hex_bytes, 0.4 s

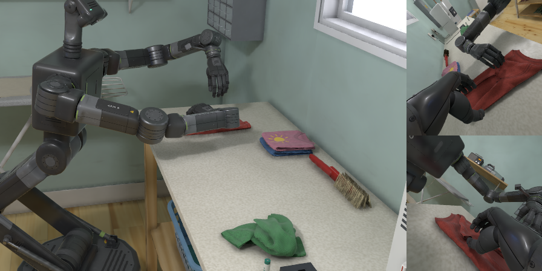R -21 740 1791, -38 79 48, -50 -61 62, 21, tips 15 29 125, 21 64 125, 4 64 125, -12 65 121, -28 67 109. L 63 653 1943, 0 100 0, -28 0 96, 55, tips 15 -12 125, 21 -82 126, 4 -82 126, -13 -82 122, -27 -84 109. Base. Camera 1638, 1 40 92, 100 -3 0

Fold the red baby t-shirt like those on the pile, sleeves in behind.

81877278F9B97CB852C7C8008008008008008008008008008008008008008008008008008008008008006DD800800800800800800800800800800800800800800800800800800
